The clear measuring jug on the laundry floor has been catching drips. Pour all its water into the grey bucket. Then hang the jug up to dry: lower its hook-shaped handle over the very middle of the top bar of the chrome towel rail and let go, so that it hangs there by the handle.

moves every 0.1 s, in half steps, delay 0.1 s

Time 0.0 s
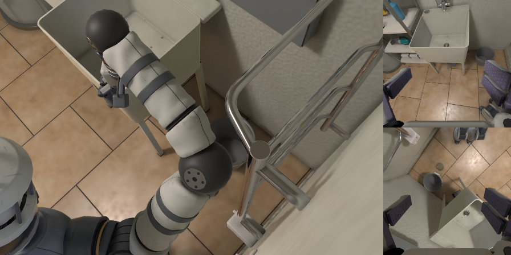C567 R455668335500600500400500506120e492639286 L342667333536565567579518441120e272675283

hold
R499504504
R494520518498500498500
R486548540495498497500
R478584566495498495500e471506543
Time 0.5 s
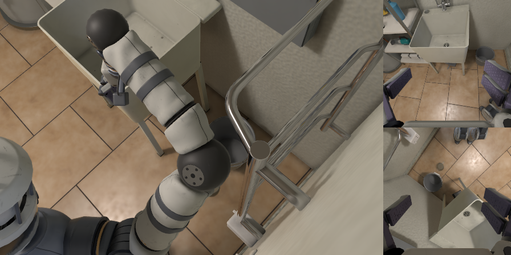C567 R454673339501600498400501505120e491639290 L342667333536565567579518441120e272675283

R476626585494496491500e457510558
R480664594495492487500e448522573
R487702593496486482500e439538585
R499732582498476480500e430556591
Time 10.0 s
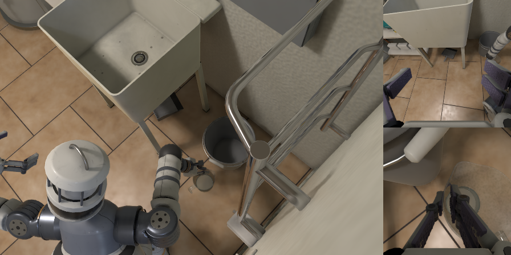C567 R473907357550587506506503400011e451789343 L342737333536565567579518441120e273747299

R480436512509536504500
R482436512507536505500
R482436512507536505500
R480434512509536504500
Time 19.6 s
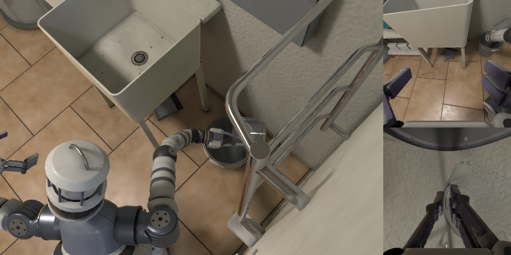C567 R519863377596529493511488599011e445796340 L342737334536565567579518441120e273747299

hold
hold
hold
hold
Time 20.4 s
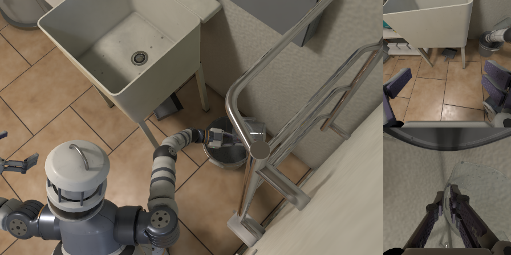C567 R519863377596529493511488599011e445796340 L342737334536565567579518441120e273747299

hold
hold
hold
hold
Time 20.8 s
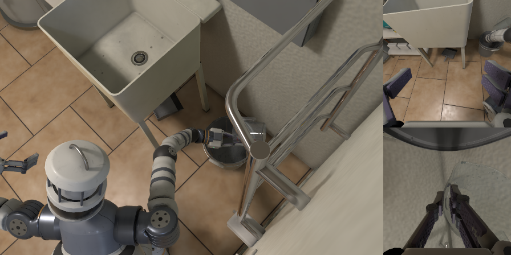C567 R519863377596529493511488599011e445796340 L342737334536565567579518441120e273747299

hold
hold
hold
hold
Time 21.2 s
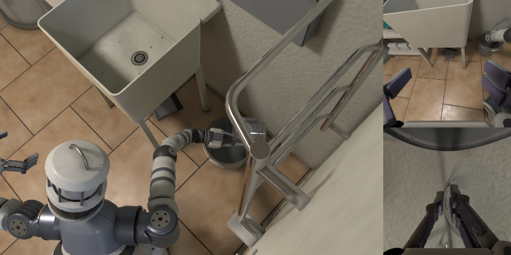C567 R519863377596529493511488599011e445796340 L342737334536565567579518441120e273747299

hold
R507488503503504503500
R512472508508508507500
R519454510510512510500
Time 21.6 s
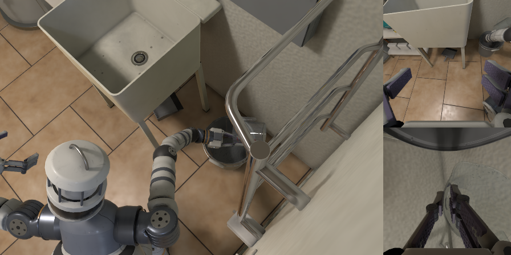C567 R520861377595531492513486598011e446792341 L342737334536565567579517441120e273747299

R526440515515514513500
R530428516518518517500
R528424514520520516500
R524426509520520516500
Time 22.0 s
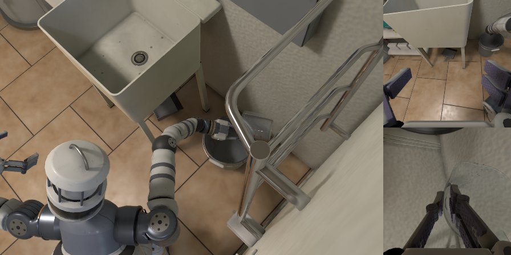C567 R526848380590542486526477594011e449775346 L342737334536565567579518441120e273747299

R519430502522518516500
R510434492522518516500e517410502
R501438484522520516500
R495444477523520513500
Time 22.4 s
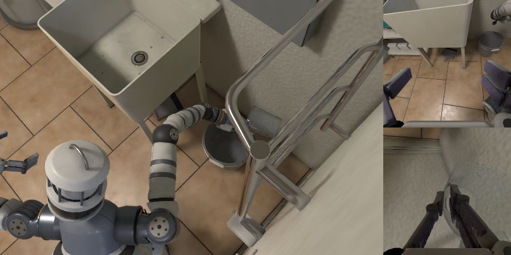C567 R529833380581556482542467585011e452756347 L342737334536565567579517441120e273747299

R492448471523518513500
R489452470521516512500
R488458472519516510500
R491470479512512508500
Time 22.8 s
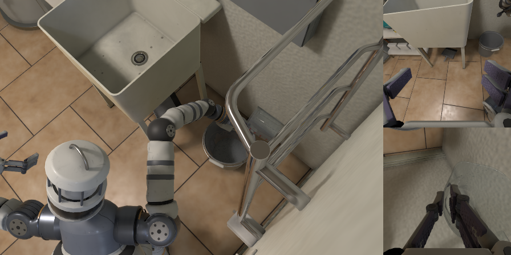C567 R527822373572567483556458572011e451739343 L342737334536565567579517441120e273747299

R495480487507508505500
R498490492505504503500
hold
hold
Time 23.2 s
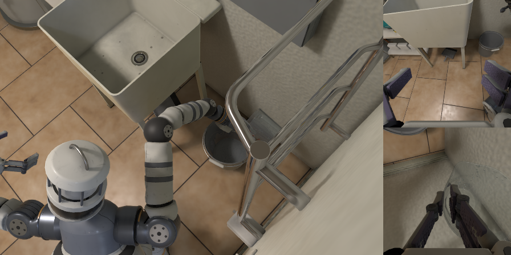C567 R526818371569571484561456566011e451735341 L342737334536565567579517441120e273747299

hold
R500498500 L500498500
R500490500e496498501 L500492498e499494496
R500482502e492492500 L500484498502500500500e498484492
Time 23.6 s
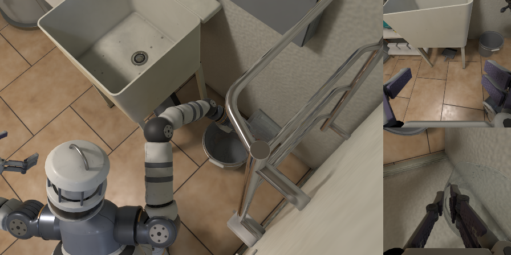C567 R526818371569571484561456566011e451735341 L342737334536565567579517441120e273747299

R500474500e489488498 L500476498e497476488
R500470500e489482496 L500472498e497470484
R500464500e492476493 L500464498e498462482
R500454500e492468492 L502456498e499454484
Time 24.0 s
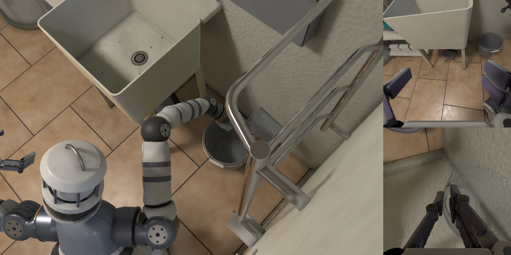C567 R526813371569571483561456566011e449732341 L342732333536565567579518441120e273742297

R500450500e492464492 L500450498e499450488
R498446502e494462491 L500448500e499448486
R500450500502500498500e496462491 L500450500e499450484
R500454500e496464493 L500454500e499454486
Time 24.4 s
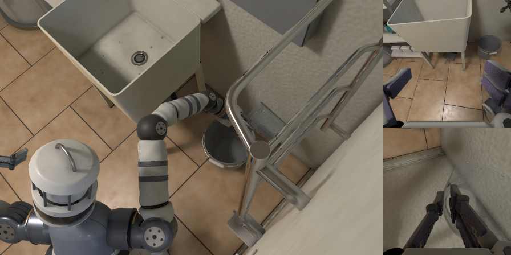C567 R526800371569571484561456566011e448722338 L342720333536565567579518441120e273728293

R500458500e499468494 L500458500e499458488
R498460500e499470494 L500462500e499460488
R500462500e499470494 L500462500e500462490
R500460500e499470494 L500460500e500460490
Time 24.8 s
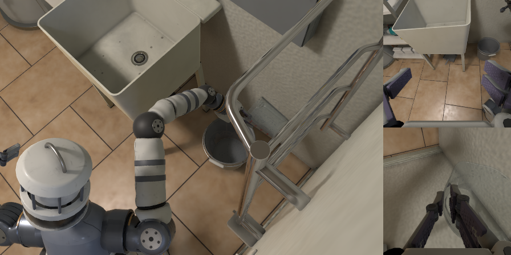C567 R526792371569570484561455566011e448716337 L342712333536565567579518441120e273721291

R500460500e499468494 L500460500e500460492
R500460500500500500500e499468496 L500460500e500460492
R500460500e501468496 L500462500e500462492
R500460500e499468496 L500462500e500462492
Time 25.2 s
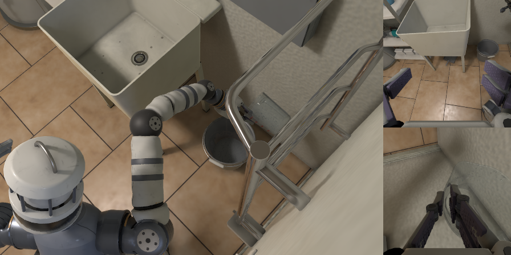C567 R526782371569571484561456566011e448707336 L342702333536565567579518441120e273710289

R500462500e499470496 L500462500e500462492
R500462502e499468496 L500462500502500500500e500462492
R500456502e499466496 L500458500e500458492
R500454500e499462494 L500454498e500454492
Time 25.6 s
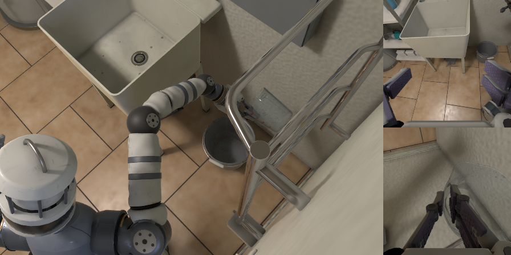C567 R526775371569570484561455566011e448702335 L342694333536564568579518441120e273704288

R498454500e499460494 L500454498e500454492
R500452500e501460494 L500452498e500452492
R500452500e501460494 L498454500e500452490
R500452500e503460493 L500454500e499452488
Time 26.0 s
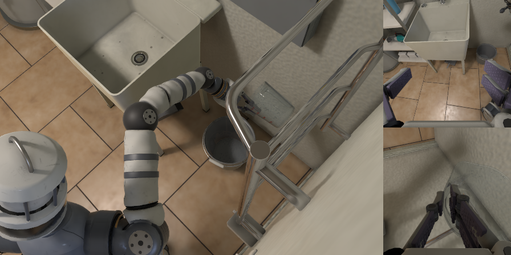C567 R526763371569570484561456566011e448692333 L342683333536564568579518441120e273691286

R500452500502500500500e502460491 L500454498e499452488
R500452500e502460491 L500452498502500500500e499450486
R498450502e504462489 L500452498e498450482
R500452500e508464488 L500454498e498448480
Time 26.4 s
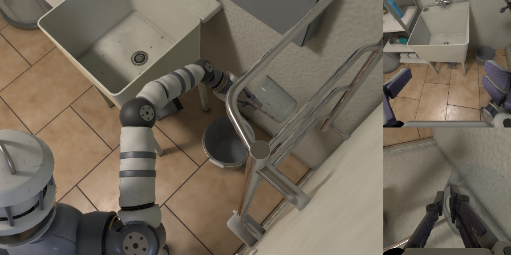C567 R526753371569571484561455565011e449683331 L342672333536564568579518441120e272680282

R500456500e509466486 L500456498e499448478
R500458500e511468483 L500458498e499452478
R500460498e513474483 L500460498e500454480
R500462500e516480478 L500462498e499452476
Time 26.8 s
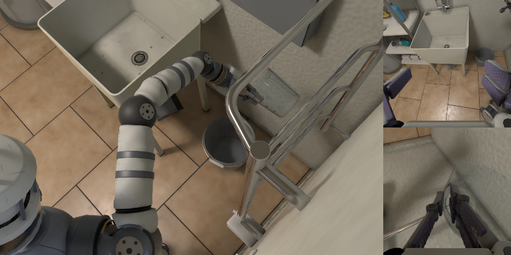C567 R526743371569571484561455566011e452676328 L342663332536564568579518441120e272669278

R500472500e524492476 L500470500e498454470
R500482498e531506473 L500478502e498460470
R500492498498498500500e526512478 L499488504498500500500e500470480
R500502498e516514490 L499498506e502484489
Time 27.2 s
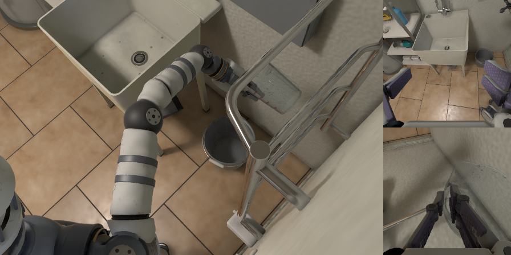C567 R526737371569570484561455566011e457676322 L342656332536564568579518441120e272661272

R500514498498500500500e506514501 L500506508498498500500
Re501500504
L499496496500500500500
R500492500500500500500
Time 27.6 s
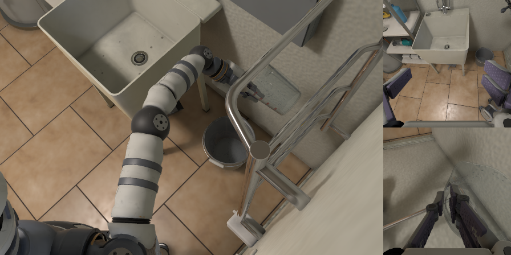C567 R526739371569570483561456566011e458678322 L342657334536565567579518441120e272660272

L500496498
hold
hold
hold
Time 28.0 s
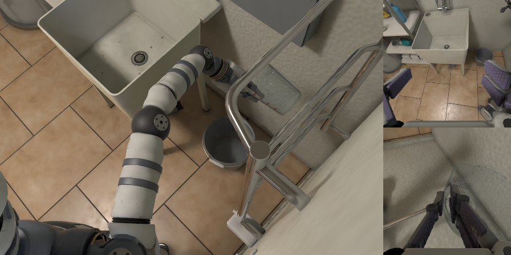C567 R526739371569571483561457567011e459679322 L342657334536565567579517441120e272660272

hold
hold
hold
hold
